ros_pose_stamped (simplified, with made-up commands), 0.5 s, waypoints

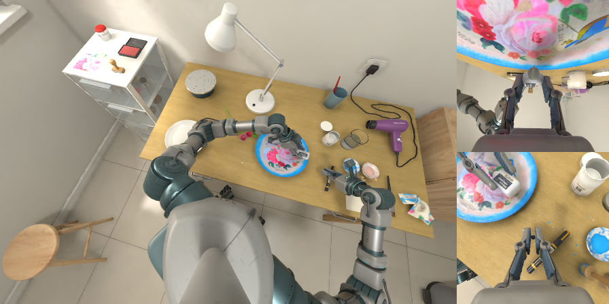R 538 -159 14, 29 57 -77, 90 -43 2, 7. L 534 -18 19, 24 -70 -68, 94 33 -1, 36. Base. Camera 102 37 738, 26 25 -93, 69 -72 0
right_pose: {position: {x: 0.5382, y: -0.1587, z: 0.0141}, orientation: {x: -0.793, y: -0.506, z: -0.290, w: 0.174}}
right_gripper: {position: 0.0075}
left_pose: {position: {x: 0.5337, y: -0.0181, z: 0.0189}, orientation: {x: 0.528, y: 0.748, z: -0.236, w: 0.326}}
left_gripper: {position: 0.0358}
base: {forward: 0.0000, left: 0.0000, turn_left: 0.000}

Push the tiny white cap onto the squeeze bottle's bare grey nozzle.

right_pose: {position: {x: 0.5364, y: -0.1605, z: 0.0270}, orientation: {x: -0.793, y: -0.506, z: -0.290, w: 0.174}}
right_gripper: {position: 0.0004}
left_pose: {position: {x: 0.5343, y: -0.0221, z: 0.0245}, orientation: {x: 0.476, y: 0.787, z: -0.253, w: 0.301}}
left_gripper: {position: 0.0322}
